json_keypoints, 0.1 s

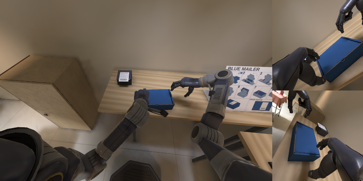R 582 -192 120, 7 23 -97, 27 93 24, 80, tips 15 0 124, 23 95 125, 6 94 125, -10 40 66, -22 39 60. L 464 21 136, 34 -1 -94, -94 1 -34, 59, tips 15 -10 125, 24 -84 126, 6 -84 125, -10 -41 66, -21 -39 60. Base. Camera 108 14 630, 65 11 -75, 16 -99 0
{"right": {"points": [573.4, -219.4, 236.8, 568.7, -238.1, 108.3, 595.9, -145.4, 132.4], "thumb": [14.9, -0.1, 124.0], "index": [23.4, 94.6, 125.4], "middle": [6.2, 94.3, 125.4], "ring": [-10.2, 39.8, 66.2], "little": [-21.6, 39.2, 59.7]}, "left": {"points": [422.7, 22.3, 249.0, 426.5, 21.4, 122.7, 500.9, 20.8, 149.7], "thumb": [15.3, -9.8, 124.9], "index": [24.0, -83.9, 125.7], "middle": [6.2, -84.0, 125.1], "ring": [-9.7, -40.6, 65.8], "little": [-21.3, -39.4, 59.6]}, "base": [0.0, 0.0, 0.000]}

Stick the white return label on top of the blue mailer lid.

{"right": {"points": [575.1, -221.5, 235.6, 570.0, -240.2, 107.1, 597.5, -147.4, 131.2], "thumb": [15.0, -0.3, 124.0], "index": [23.4, 94.3, 125.3], "middle": [6.2, 93.5, 125.4], "ring": [-10.5, 39.8, 65.9], "little": [-21.4, 39.4, 59.3]}, "left": {"points": [424.8, 21.0, 248.1, 428.3, 20.5, 121.7, 502.9, 19.7, 148.7], "thumb": [15.2, -10.0, 124.9], "index": [24.0, -84.1, 125.7], "middle": [6.1, -84.2, 125.1], "ring": [-9.7, -40.6, 65.7], "little": [-21.1, -39.5, 59.3]}, "base": [-17.5, 35.7, -0.027]}
